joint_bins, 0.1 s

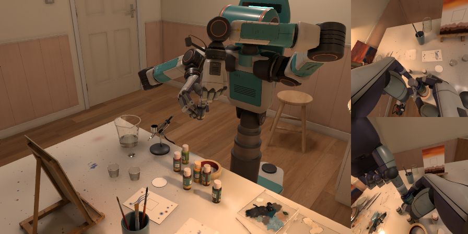R joints 85 26 -60 119 45 -77 114, 550 95 992, 12 77 -63, 98 -19 -5, 22, tips 17 30 122, 20 66 123, 4 67 123, -12 64 120, -28 63 107. L joints 139 34 -107 96 104 -90 102, 558 108 1033, -17 -32 -93, -70 -63 34, 2, tips 16 -31 122, 16 -63 122, 7 -33 70, -8 -29 64, -17 -31 57. Torso joints 242. Camera 1258 627 1398, -66 -61 -44, -68 74 0

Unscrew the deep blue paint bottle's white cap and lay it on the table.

129 124 125 131 117 117 138 19 128 129 127 128 128 128 128 128 128 128 128 128 128 128 128 129 120 123 117 137 117 145 0 128 128 128 128 128 128 128 128 128 128 128 128 128 128 128 128
